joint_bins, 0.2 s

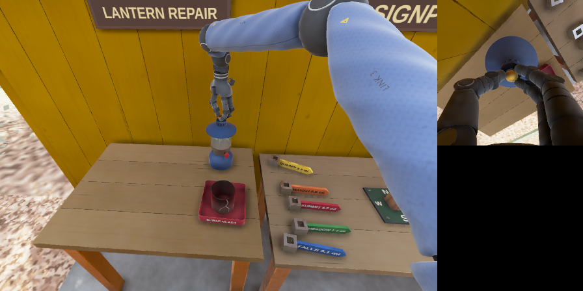R joints 110 -3 -126 54 -71 36 -80, 974 65 315, 0 0 -100, -69 -73 0, 16, tips 0 -20 176, 15 18 178, -15 19 178. Torso joints 733. Camera 144 5 800, 77 7 -63, 8 -100 0

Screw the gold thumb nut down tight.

122 132 146 124 114 112 198 2 128 128 128 128 128 128 128 128 128 128
